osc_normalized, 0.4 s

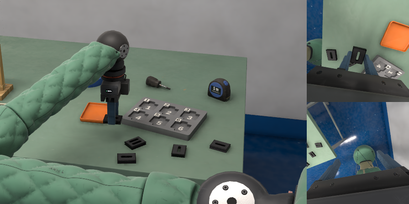R 542 39 300, 0 0 -100, 0 -100 0, 110. L 512 663 74, -1 0 -100, 97 23 -1, 37. Camera -640 161 784, 84 28 -47, 33 -94 2

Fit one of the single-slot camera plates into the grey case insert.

[0.000, -0.001, 0.000, 0.000, 0.000, 0.000, -1.00, 0.517, -0.136, 0.048, 0.002, -0.008, -0.296, 0.99]
